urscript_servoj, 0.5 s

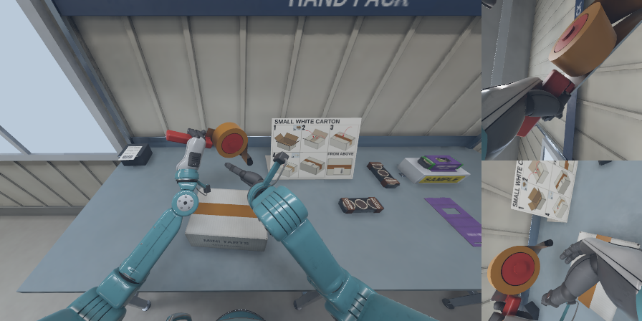R joints 23 3 -45 131 -11 -94 161, 450 7 280, 73 68 -11, 34 -49 -80, 79, tips 15 0 125, 21 94 126, 4 94 125. L joints 18 13 -31 105 77 36 -117, 567 166 341, 90 43 9, -17 53 -83, 0, tips 44 -75 92, 19 -32 88, 6 -32 71. Torso joints 406. Base. Head 0 42. Camera 122 0 620, 74 0 -67, 0 -100 0
servoj([0.4017, 0.0492, -0.7870, 2.2838, -0.1933, -1.6386, 2.8168]) # right
rq_move(45) # right
set_thumb([0.015, 0.000, 0.125]) # right
set_index([0.021, 0.094, 0.126]) # right
set_middle([0.004, 0.094, 0.125]) # right
servoj([0.3146, 0.2297, -0.5331, 1.8308, 1.3451, 0.6200, -2.0436]) # left
rq_move(255) # left
set_thumb([0.044, -0.075, 0.092]) # left
set_index([0.019, -0.032, 0.088]) # left
set_middle([0.006, -0.032, 0.071]) # left
set_torso([0.406])
set_base([0.000, 0.000, 0.0000])
set_head([0.0003, 0.7329])

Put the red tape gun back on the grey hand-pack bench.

servoj([0.4645, -0.1438, -0.6918, 2.1667, -0.2515, -1.7350, 3.0144]) # right
set_thumb([0.015, -0.001, 0.125]) # right
set_index([0.021, 0.094, 0.125]) # right
servoj([0.3130, 0.2234, -0.5292, 1.8352, 1.3520, 0.6218, -2.0440]) # left
set_thumb([0.041, -0.090, 0.074]) # left
set_index([0.019, -0.029, 0.085]) # left
set_middle([0.006, -0.032, 0.069]) # left
set_base([0.000, 0.000, 0.0005])
